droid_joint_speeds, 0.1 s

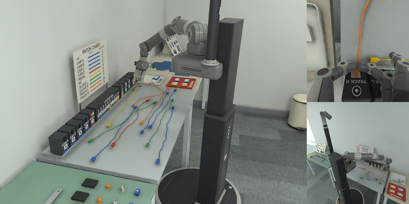R joints 52 87 42 54 -60 60 -141, 676 -347 51, 11 13 -99, -32 94 9, 0, tips 0 -14 159, 30 97 176, 0 9 160, -30 100 175. Torso joints 949. Base. Camera -505 1522 820, 45 -80 -40, -87 -50 1

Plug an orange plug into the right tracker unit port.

[-0.01, 0.01, 0.00, -0.02, 0.00, 0.01, -0.01, 0.92, 0.000, -0.031, 0.009, 0.000, 0.038, -0.037, 0.000, 0.041, 0.009, 0.000, 0.091, -0.076, 0.000, 0.002, 0.000, 0.01]
